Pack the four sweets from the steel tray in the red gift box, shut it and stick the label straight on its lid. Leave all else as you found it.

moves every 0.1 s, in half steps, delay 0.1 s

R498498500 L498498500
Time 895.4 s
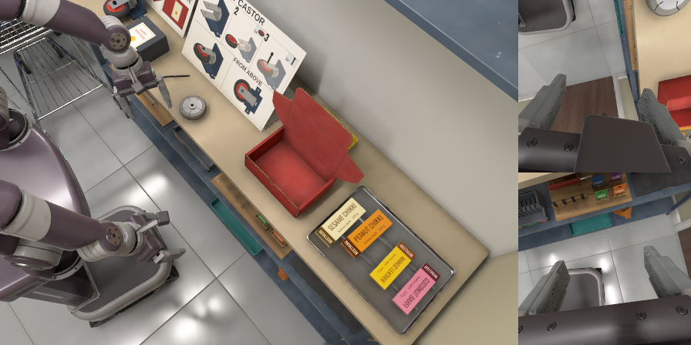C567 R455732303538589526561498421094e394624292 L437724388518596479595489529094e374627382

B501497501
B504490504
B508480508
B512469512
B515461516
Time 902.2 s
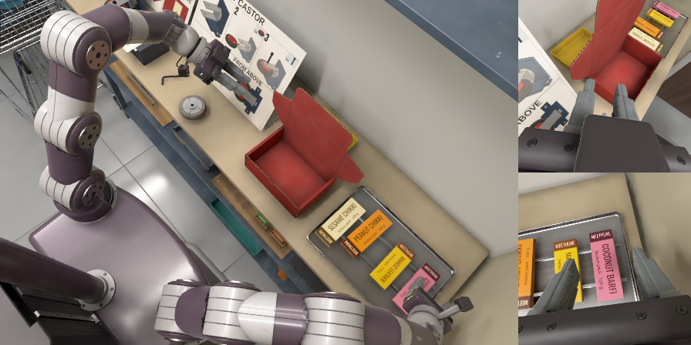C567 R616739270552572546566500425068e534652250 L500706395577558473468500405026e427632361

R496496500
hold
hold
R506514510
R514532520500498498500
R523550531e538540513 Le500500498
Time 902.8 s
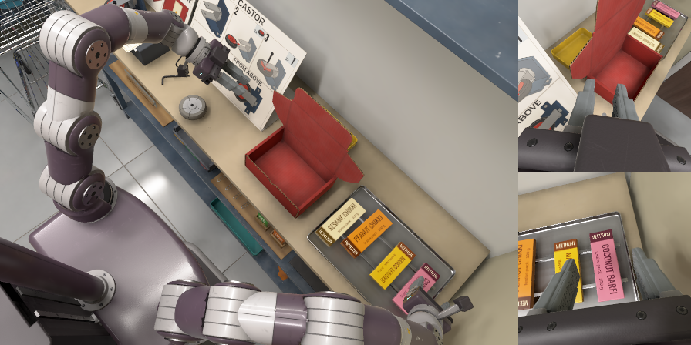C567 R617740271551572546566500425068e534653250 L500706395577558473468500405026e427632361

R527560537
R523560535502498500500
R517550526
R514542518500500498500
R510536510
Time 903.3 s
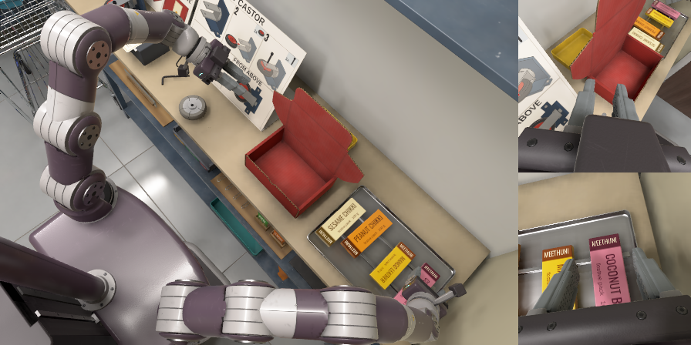C567 R624755280550572548568501427068e544666254 L500706395577558474468500405026e427632361

R506532508
R506530508
R502518504
R498504500500500498460
R498496498500500498460
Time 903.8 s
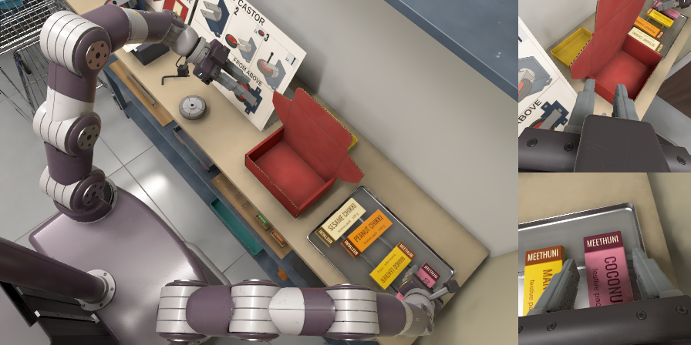C567 R626764282551572547568500427068e547674255 L500706395577558474468500405026e427632361

R498496500500500500460
R498496500500500500490
R496492500500500500490
R492472496500500500490
R486448496
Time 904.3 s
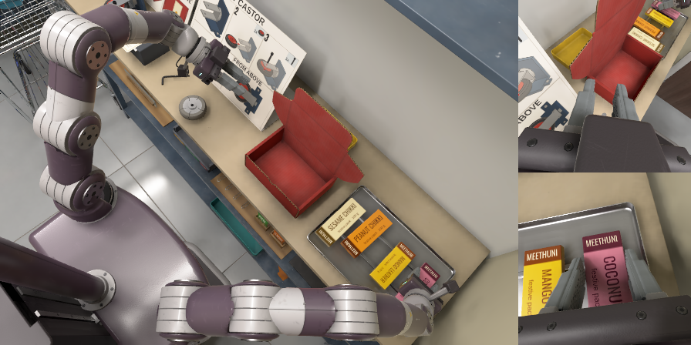C567 R626764282551572547568500427051e547674255 L500706395577558473468500405026e427632361

R468428503500492500500
R446422517500482500500
R423440538500470500500
R409466558500460502500
R400480568500456502500
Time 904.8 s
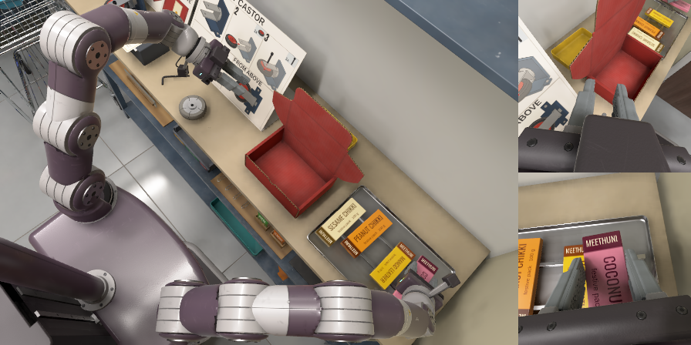C567 R615748285546571553576499435051e539658255 L500706395577558473468500405026e427632361

R398484568500456502500
R396486568500456500500
R396486568500456500500
R398486570500456502500
R400488572500456502500
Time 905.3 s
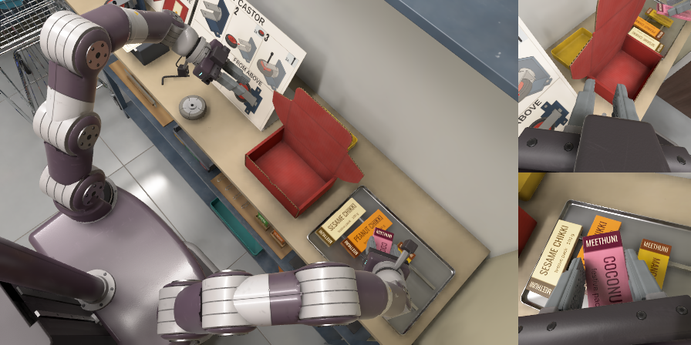C567 R589744303522572566595498469051e531649261 L500706395577558473468500405026e427632361

R406492574502456502500
R410494578502458502500
R416496584500460500500
R420498588500460500500
R422498588500460502500
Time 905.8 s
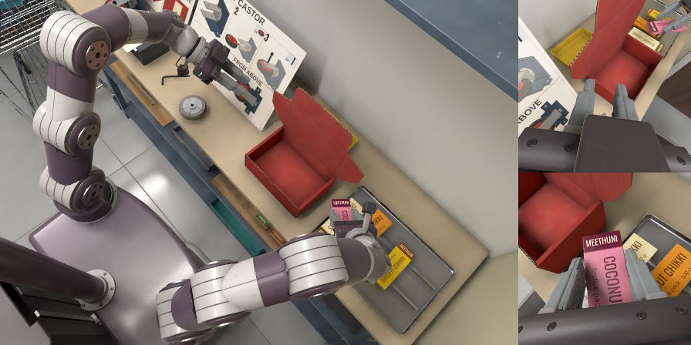C567 R565742324495572569600499508051e526646272 L500706395577558474468500405026e427632361

R426500588500462502500
R426500588502464500500
R426500588502464500500
R426500586502464500500
R428502584502464500500
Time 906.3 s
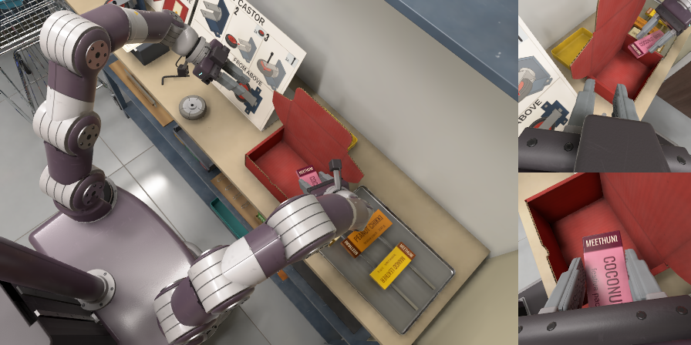C567 R545743348471572563591500542051e523649288 L500706395577558474468500405026e427632361

R436500574500468500500
R447500561500474500500
R463498541502482500500
R477498523502488500500
R490498510
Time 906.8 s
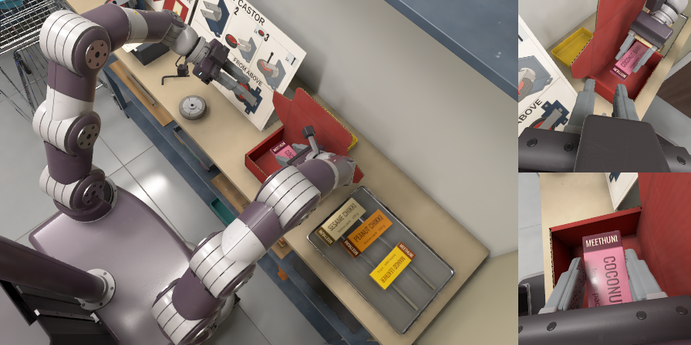C567 R530744367456572553577500564051e519654301 L500706395577558473468500405026e427632361

hold
hold
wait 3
R500498496
hold
hold
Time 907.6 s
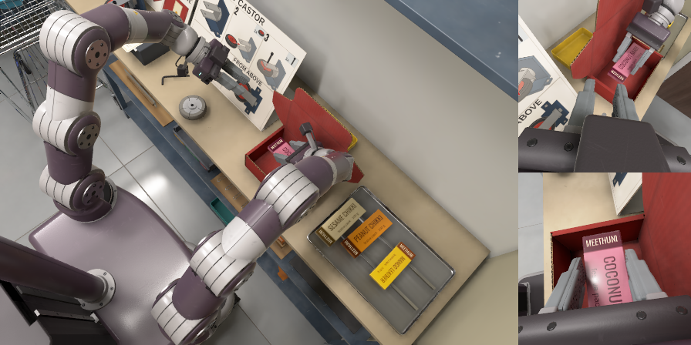C567 R529744368455572552575499566051e519655302 L499706395577558473468500405026e427632361

hold
R498520498
R496544498
R496564500
R496574500500500500500
R494566498
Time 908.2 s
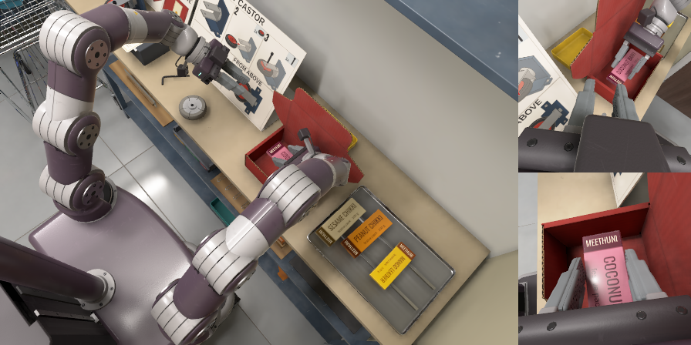C567 R529752368454572552575500566051e521661304 L499706395577558473468500405026e427632361

R496548496
R498532496
R498524498
R500512498
R500504498500500500515
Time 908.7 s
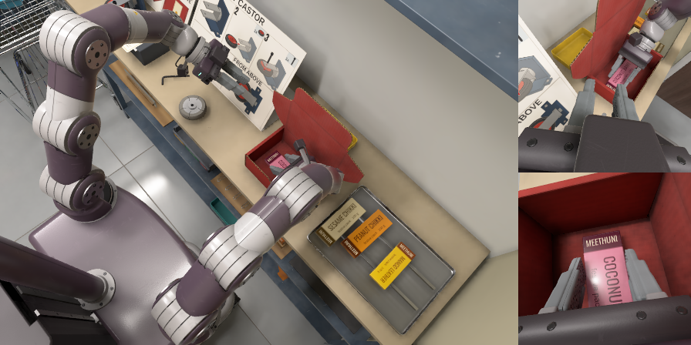C567 R528766368454572552575500566051e524670307 L499706395577558473468500405026e427632361

hold
R498498498
hold
R498494498
R500474498
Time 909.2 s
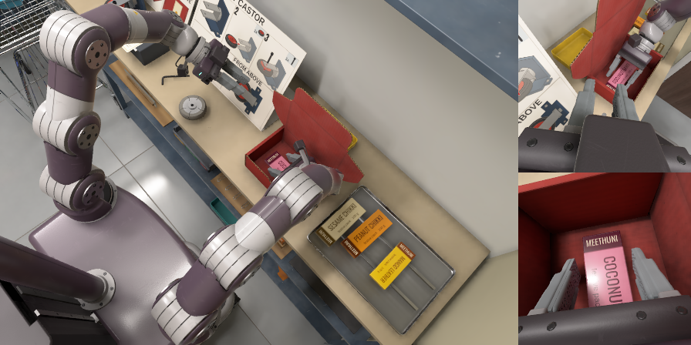C567 R528766368454572552575500566066e524670307 L500706395577558473468500405026e427632361

R500450498
R500422498
R502406492500504500505
R521414470500516500500
R541436445500528502500
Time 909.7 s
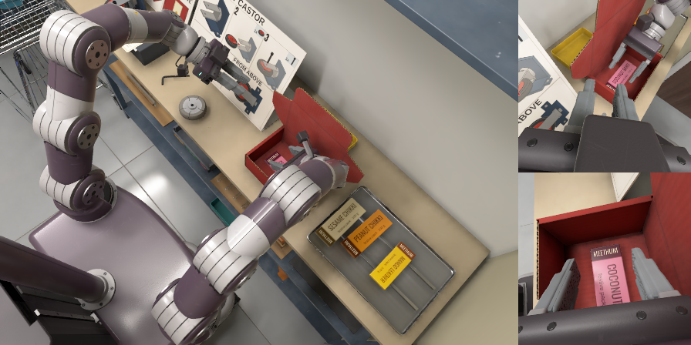C567 R528751367455572553576500565071e520659303 L500706395577558473468500405026e427632361

R556460427502538502500
R564480418502542502500
R568488412502544500500e509468440 Le500502502
R566490412500546500500
R566490412500546502500
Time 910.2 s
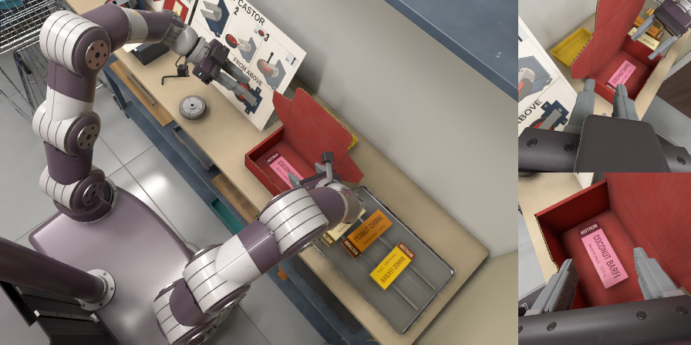C567 R544741348476571567594499535071e520646286 L500706395577558473467500405026e427632361

R570490410500546500500
R572492412500548500500
R572494412500548500500
R574496412500546500500
R576496414500548500500
